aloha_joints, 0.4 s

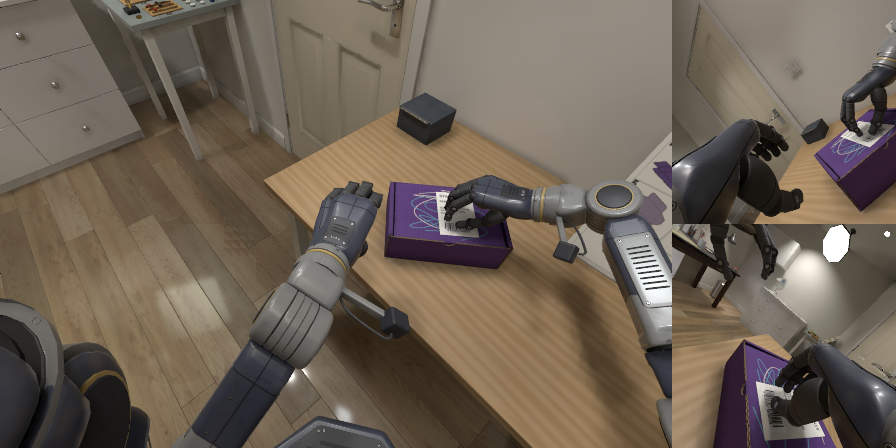R joints 48 51 -63 70 104 -69 -71, 554 -134 878, 14 45 -88, 26 84 47, 12, tips 16 33 125, 21 61 125, 4 60 126, -13 62 122, -27 63 109. L joints 21 -8 -59 131 144 53 -157, 435 35 968, 64 -11 -76, -75 13 -65, 54, tips 15 -12 124, 21 -81 126, 4 -81 125, -12 -81 121, -28 -84 109. Torso joints 531. Base. Head 12 52. Camera 104 14 1385, 60 13 -79, 21 -98 0
[0.370, -0.144, -1.027, 2.292, 2.505, 0.931, -2.748, 0.56, 0.015, -0.012, 0.124, 0.021, -0.081, 0.126, 0.004, -0.081, 0.125, -0.012, -0.081, 0.121, -0.028, -0.084, 0.109, 0.831, 0.898, -1.099, 1.226, 1.820, -1.203, -1.244, 0.13, 0.016, 0.033, 0.125, 0.021, 0.061, 0.125, 0.004, 0.060, 0.126, -0.013, 0.062, 0.122, -0.027, 0.063, 0.109, 0.531, 0.000, 0.000, 0.000, 0.210, 0.906]

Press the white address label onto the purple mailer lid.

[0.372, -0.145, -1.009, 2.305, 2.539, 0.938, -2.779, 0.56, 0.015, -0.011, 0.124, 0.021, -0.082, 0.125, 0.004, -0.081, 0.125, -0.012, -0.082, 0.121, -0.028, -0.084, 0.109, 0.869, 0.952, -1.078, 1.284, 1.835, -1.252, -1.169, 0.13, 0.015, 0.033, 0.125, 0.021, 0.061, 0.125, 0.004, 0.060, 0.126, -0.013, 0.062, 0.121, -0.028, 0.063, 0.109, 0.530, 0.000, 0.000, 0.000, 0.209, 0.906]
